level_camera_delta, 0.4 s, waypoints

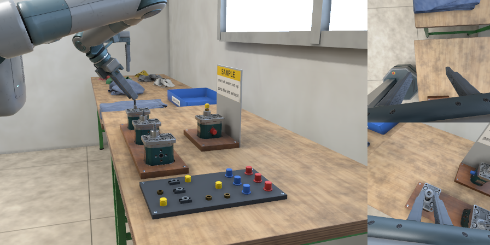R -196 224 1299, 51 79 34, 55 0 -83, 23. L -303 155 1584, 0 100 1, 93 0 37, 95. Base. Camera 368, 0 25 97, 100 1 0

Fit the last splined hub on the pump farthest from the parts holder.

R500520500500500500477 L500500500 B500500500
